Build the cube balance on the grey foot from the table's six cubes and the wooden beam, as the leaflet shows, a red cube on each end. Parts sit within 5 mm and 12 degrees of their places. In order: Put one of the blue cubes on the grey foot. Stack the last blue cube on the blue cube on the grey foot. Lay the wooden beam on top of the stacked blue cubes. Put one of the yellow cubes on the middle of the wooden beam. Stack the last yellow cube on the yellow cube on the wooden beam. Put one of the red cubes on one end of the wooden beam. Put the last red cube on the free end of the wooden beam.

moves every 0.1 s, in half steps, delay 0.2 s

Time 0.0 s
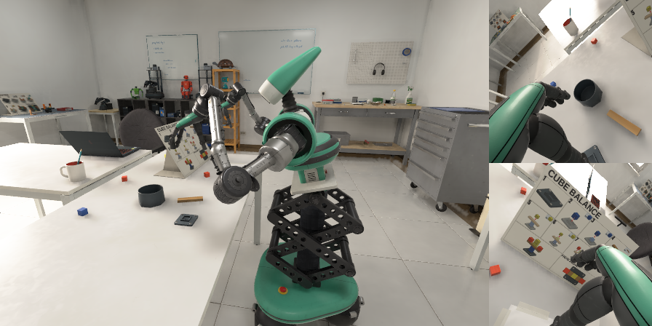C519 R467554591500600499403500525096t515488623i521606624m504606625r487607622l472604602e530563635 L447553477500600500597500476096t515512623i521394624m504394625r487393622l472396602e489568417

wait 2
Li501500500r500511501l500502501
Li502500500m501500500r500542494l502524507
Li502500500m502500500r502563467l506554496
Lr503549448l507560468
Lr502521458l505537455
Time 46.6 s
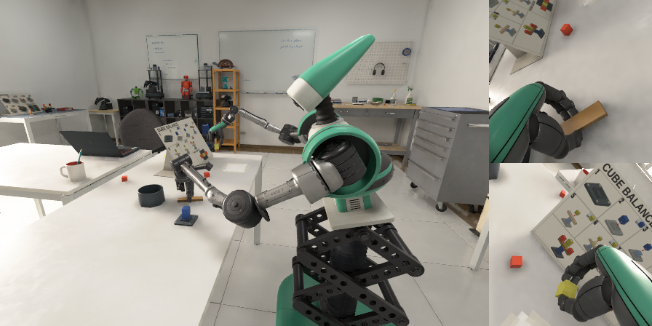C519 R460582586500600500400500494020t515528624i523562626m506563625r490543556l478542551e561564579 L439616491500600499518500402021t516470623i523434625m506433624r490460559l479460554e498583408

Lt501492498i499505499l500499498
L500496500i499505499m500504499
L500490500t501491498r499499499l500499499
L502478497500494500500
L502468492500486500500
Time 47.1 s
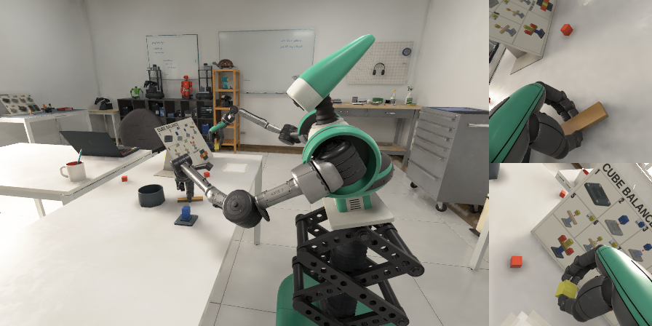C519 R460582586500600500400500494020t515528624i523562626m506563625r490543556l478542551e561564579 L439615491500600499518500402020t516470623i523435625m506435625r490459557l478459551e498583408

L503462483500476500500i499506499m500505499r500498499
L503460474500468500500
L504462463500464500500
L506464460500462500500
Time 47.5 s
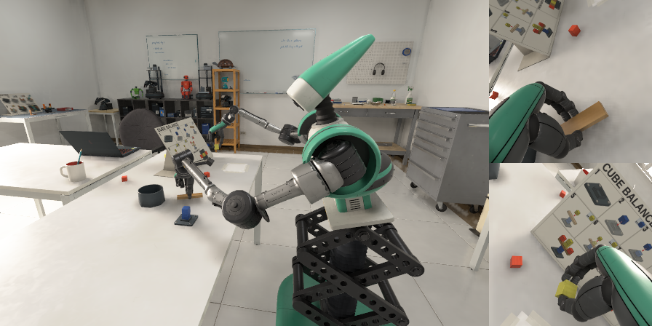C519 R460582586500600500400500494020t515528624i523562626m506563625r490543556l478542551e561564579 L439610490500600500527500404020t516470624i523435625m507435625r490458556l478458551e497582406

Rt502512497 L506466457500462500500
L507470456500462500500
L506472453500462500500
L507476451498462499500
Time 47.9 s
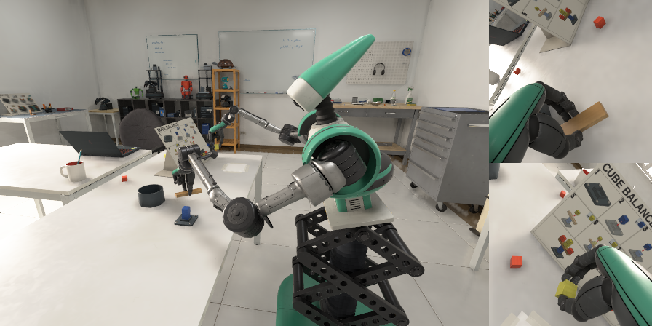C519 R460582586500600500400500494020t515528624i523562626m506563625r490543556l478542551e561564579 L440603482499600500551500414020t516470624i523436626m507435625r490457556l478458551e498584398

L507478451499462497500
L507480451499462497500
L508484449500462500500
L508488449498462499500
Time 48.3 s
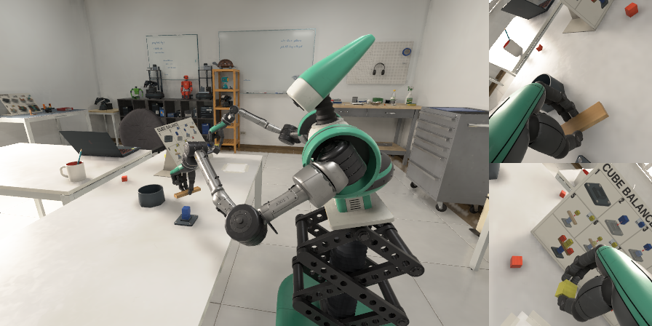C519 R460582586500600500400500494020t515528624i523562626m506563625r490543556l478542551e561564579 L441597472500600500572500431020t516470624i523436626m507435625r490457556l478458551e500586391

L507492447498462499500
L507494447498464499500
L508506449500464500500
L507514451500462500500
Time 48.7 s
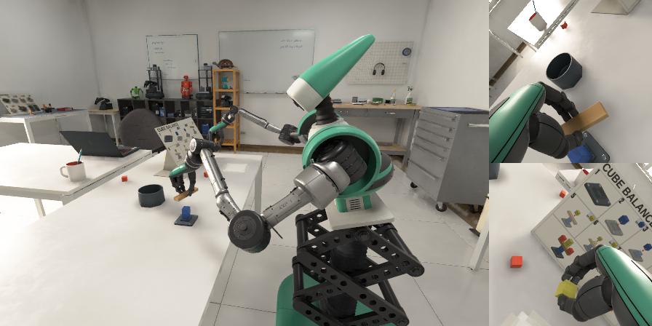C519 R460582586500600500400500494020t515528624i523562626m506563625r490543556l478542551e561564579 L442595462500600500588500453020t516470624i523436626m507435625r490457556l478458551e502587385

L507522463498466499500
L504522477498472499500t502490497e508504491
L500516491498482499500
L500506496
